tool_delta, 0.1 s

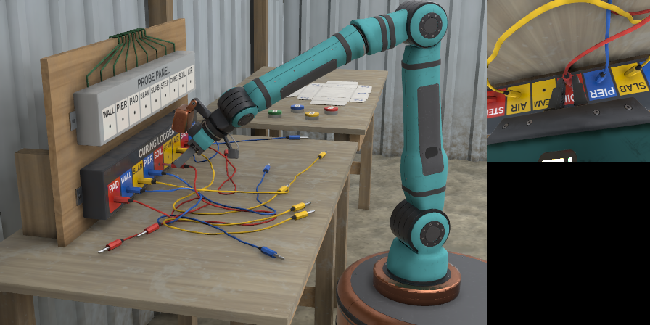R -175 554 1790, -70 70 15, -21 0 -98, 15. Camera 637, 0 30 95, 100 1 0

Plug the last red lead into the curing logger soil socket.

R495499505498501498492
